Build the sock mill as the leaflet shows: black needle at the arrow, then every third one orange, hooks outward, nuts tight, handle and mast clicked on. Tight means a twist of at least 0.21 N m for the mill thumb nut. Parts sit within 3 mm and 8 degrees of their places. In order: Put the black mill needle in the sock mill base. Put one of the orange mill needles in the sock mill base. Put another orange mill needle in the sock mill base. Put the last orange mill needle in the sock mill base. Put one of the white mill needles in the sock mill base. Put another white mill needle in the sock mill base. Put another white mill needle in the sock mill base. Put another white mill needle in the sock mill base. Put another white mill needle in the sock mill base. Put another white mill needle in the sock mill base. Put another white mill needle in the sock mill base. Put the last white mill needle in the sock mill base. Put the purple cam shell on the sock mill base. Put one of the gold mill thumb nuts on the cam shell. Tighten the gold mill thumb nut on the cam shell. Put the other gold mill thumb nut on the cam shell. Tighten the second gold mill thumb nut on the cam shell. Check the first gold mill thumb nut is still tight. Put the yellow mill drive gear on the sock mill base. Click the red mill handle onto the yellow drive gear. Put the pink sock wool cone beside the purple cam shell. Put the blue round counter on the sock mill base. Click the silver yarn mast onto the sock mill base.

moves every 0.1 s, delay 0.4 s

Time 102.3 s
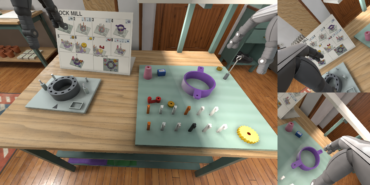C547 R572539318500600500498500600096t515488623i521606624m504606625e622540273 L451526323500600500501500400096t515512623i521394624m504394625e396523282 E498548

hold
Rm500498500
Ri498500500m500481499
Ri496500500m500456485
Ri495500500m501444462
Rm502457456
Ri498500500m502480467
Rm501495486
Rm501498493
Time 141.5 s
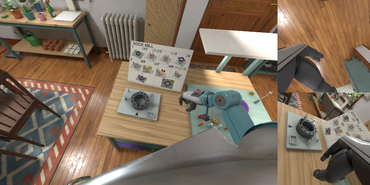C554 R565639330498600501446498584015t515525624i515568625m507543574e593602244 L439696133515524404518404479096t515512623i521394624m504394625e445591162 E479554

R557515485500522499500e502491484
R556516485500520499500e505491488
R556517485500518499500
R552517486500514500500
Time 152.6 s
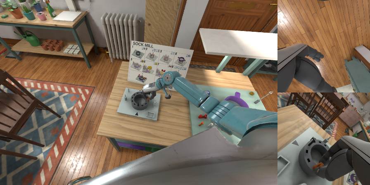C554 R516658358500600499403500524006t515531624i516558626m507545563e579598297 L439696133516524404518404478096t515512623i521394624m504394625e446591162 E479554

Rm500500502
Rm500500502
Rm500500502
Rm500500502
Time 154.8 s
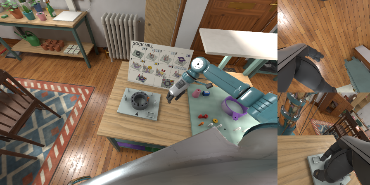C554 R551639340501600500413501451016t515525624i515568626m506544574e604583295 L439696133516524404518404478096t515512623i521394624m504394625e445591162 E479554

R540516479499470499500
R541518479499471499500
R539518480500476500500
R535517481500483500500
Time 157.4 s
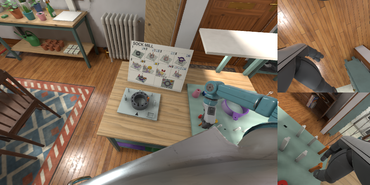C554 R594664319500600500481500402016t515525624i515568626m506544574e613578289 L439696133516524404518404478096t515512623i521394624m504394625e445591162 E479554

hold
hold
Rt500503500i500497500
Rt500505500i500494500
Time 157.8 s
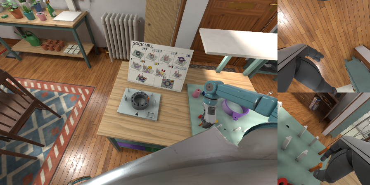C554 R594663319500600500485500401016t515525624i515568626m506544574e613578289 L439696133516524404518404479096t515512623i521394624m504394625e446591162 E479554

hold
Rt500504500i500494500
Rt500504500i501494500
Rt500504500i501494500
Rt500504500i501494500
Rt499504500i500494500
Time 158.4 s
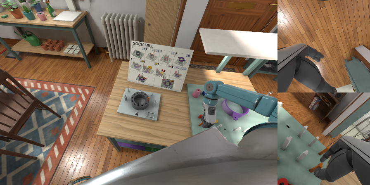C554 R594664319500600500485500401010t515529624i515564626m506544574e613578289 L439696133516524404518404478096t515512623i521394624m504394625e446591162 E479554

Rt500502499i500496498
Rt501507497i501492496m500500498
Rt501513496i502488495m500500497
Rt502514496m500500497
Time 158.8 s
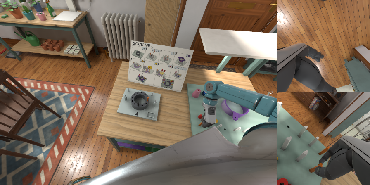C554 R594663319500600500485500401003t515532624i516558626m506544574e613578289 L439696133516524404518404478096t515512623i521394624m504394625e446591162 E479554

Rm500500497
Rt501512496i502488495m500500497
Ri502487495m500500497
Rm500500497
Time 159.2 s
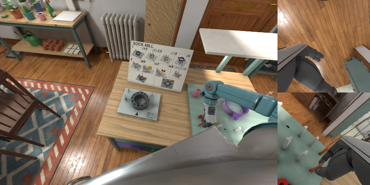C554 R594664319500600500485500401002t515533624i516556625m506544573e613578289 L439696133516524404518404479096t515512623i521394624m504394625e446591162 E479554

hold
R500498500m500500497
R500488500
R498477501
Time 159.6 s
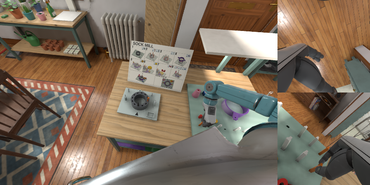C554 R594664319500600500485500401001t515534624i516556625m506544569e613578289 L439696133516524404518404478096t515512623i521394624m504394625e446591162 E479554

R491468506500504500500t502512496m500500497
R482465511500510500500
R473467517500520500500
R468471521500529500500
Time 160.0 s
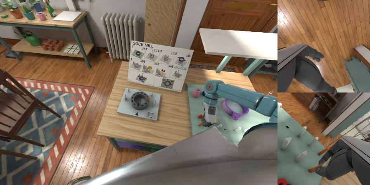C554 R594661319500600500485500401001t515534624i516556625m506544566e614576289 L439696133516524404518404479096t515512623i521394624m504394625e446591162 E479554

R468477521499532501500
R471481519499533501500
R474484517500533501500
R475486516500532501500
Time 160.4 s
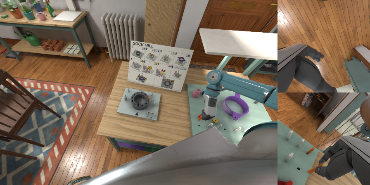C554 R587647323500600501470501405001t515534624i516556625m506544563e617571290 L439696133516524404518404479096t515512623i521394624m504394625e446591162 E479554

R476487516500532501500
R475488516500533501500
R475489516500533501500
R475489516500533501500
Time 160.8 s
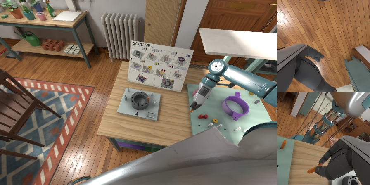C554 R574638331500600500429500430001t515534624i516556625m506544563e616571290 L439696133516524404518404479096t515512623i521394624m504394625e446591162 E479554

R475490516501533501500
R475492516501533500500
R474493517500532500500
R473494517501532501500
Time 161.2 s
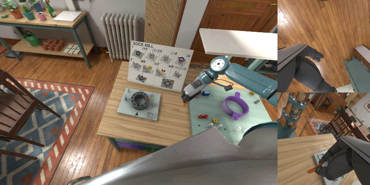C554 R563633338499600500404499471001t515534624i516556625m506544563e618571288 L439696133516524404518404478096t515512623i521394624m504394625e446591162 E479554

R473496517501533501500e490516499
R473496517501533501500e483524500
R473497517501533500500e476531501
R473499517501533500500
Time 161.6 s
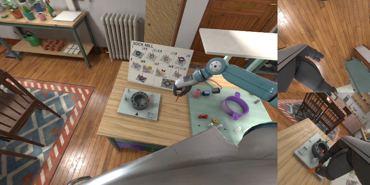C554 R552629345499600500402499520001t515534624i516556625m506544563e618572287 L439696133516524404518404478096t515512623i521394624m504394625e445591162 E479554

R473500518501533500500
R473501518501533500500
R472502518501533500500
R471504519501533500500
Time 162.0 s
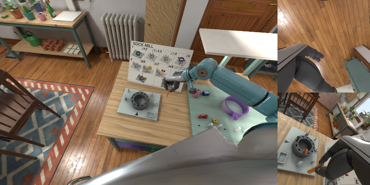C554 R538630350499600501423498563001t515534624i516556625m506544563e609583285 L437698131515524404518404478096t515512623i521394624m504394625e443593160 E479554

R469506520501533499500
R466508521501533499500
R462514524501529499500
R460521525500524499500
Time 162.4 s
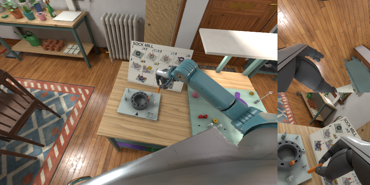C554 R529628360498600502461497592001t515534624i516556625m506544563e592596290 L439696133516524404518404478096t515512623i521394624m504394625e445591162 E479554

R471528517500515499500e462493514
R486532507501507499500e487495508
R498532502
R500527500
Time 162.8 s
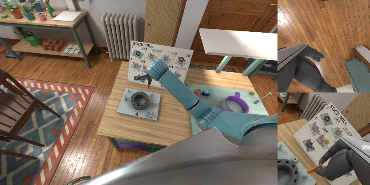C554 R514632370499600503507497600001t515534624i516556625m506544563e565602295 L439696133516524404518404478096t515512623i521394624m504394625e445591162 E479554

R500516499
hold
hold
hold
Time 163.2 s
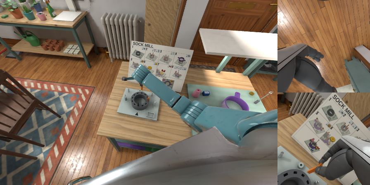C554 R506644375501600504522496598001t515534624i516556625m506544563e555600298 L439696133516524404518404478096t515512623i521394624m504394625e445591162 E479554

hold
hold
R500501501499500500500
R500503501498500500500
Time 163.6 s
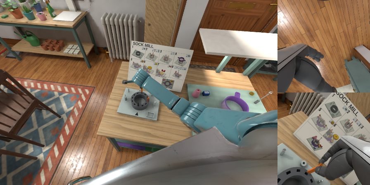C554 R506648374501600504521496598001t515534624i516556625m506544563e554601298 L439696133516524404518404478096t515512623i521394624m504394625e446591162 E479554

R500503501498500500500
R500503500498500500500e503497506
R500503500e505496507
R500503500e504497505
R499503500
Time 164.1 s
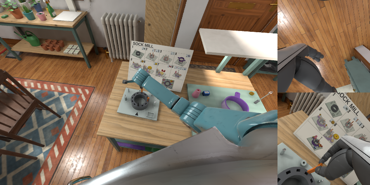C554 R506649375501600502521498598001t515534624i516556625m506544563e554601298 L439696133516524404518404479096t515512623i521394624m504394625e445591162 E479554

R500503500
R500503500
R500503500
R500503500
